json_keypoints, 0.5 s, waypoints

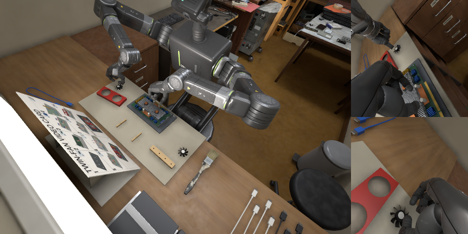R 428 -251 845, 0 1 -100, 32 -95 -1, 11, tips 18 29 106, 18 66 108, 6 44 74, -10 40 66, -22 39 60. L 380 22 886, 14 0 -99, -1 100 0, 11, tips 15 -28 125, 15 -65 126, 6 -43 72, -10 -40 65, -21 -39 59. Base. Camera 786 416 1531, -48 -33 -81, -66 75 9
{"right": {"points": [427.7, -251.9, 965.4, 422.7, -236.4, 845.5, 432.5, -265.9, 845.3], "thumb": [17.8, 28.6, 106.1], "index": [17.5, 65.7, 108.0], "middle": [6.3, 43.5, 74.1], "ring": [-9.9, 40.1, 66.1], "little": [-21.6, 39.0, 59.5]}, "left": {"points": [363.5, 21.1, 1004.8, 380.3, 37.1, 886.1, 380.6, 6.1, 886.0], "thumb": [15.2, -28.3, 124.5], "index": [15.0, -65.1, 125.9], "middle": [6.3, -43.5, 72.5], "ring": [-10.1, -40.1, 64.7], "little": [-21.4, -38.9, 58.8]}, "base": [0.0, 0.0, 0.000]}

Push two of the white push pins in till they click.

{"right": {"points": [428.0, -251.4, 965.2, 422.8, -235.6, 845.3, 432.8, -265.8, 845.2], "thumb": [17.9, 28.5, 106.1], "index": [17.5, 65.1, 107.7], "middle": [6.2, 43.7, 74.9], "ring": [-10.2, 40.3, 66.3], "little": [-21.1, 39.0, 60.3]}, "left": {"points": [382.0, 9.7, 996.0, 382.4, 26.0, 876.1, 382.6, -5.8, 876.0], "thumb": [15.3, -27.3, 124.5], "index": [14.7, -65.8, 125.9], "middle": [6.3, -43.5, 73.6], "ring": [-10.1, -40.1, 65.7], "little": [-21.4, -38.9, 59.6]}, "base": [0.0, -0.1, 0.000]}
